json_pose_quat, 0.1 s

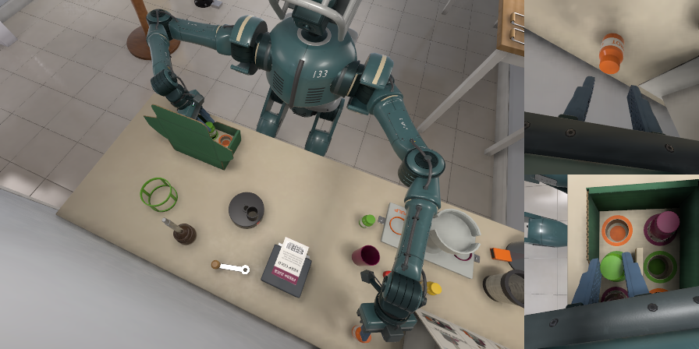R 308 -257 873, -11 49 -87, 98 20 -1, 28. L 705 448 884, 45 22 -87, -45 90 0, 44. Base. Camera 719 131 1612, -38 -16 -91, -41 91 1
{"right": {"position": [0.308, -0.257, 0.873], "rotation": [0.202, -0.610, -0.749, -0.160], "gripper": 0.028}, "left": {"position": [0.705, 0.448, 0.884], "rotation": [0.251, -0.221, 0.940, 0.058], "gripper": 0.044}, "base": [0.000, 0.000, 0.000]}

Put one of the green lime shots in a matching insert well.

{"right": {"position": [0.308, -0.257, 0.861], "rotation": [0.201, -0.607, -0.752, -0.159], "gripper": 0.024}, "left": {"position": [0.711, 0.446, 0.862], "rotation": [0.252, -0.222, 0.940, 0.058]}}
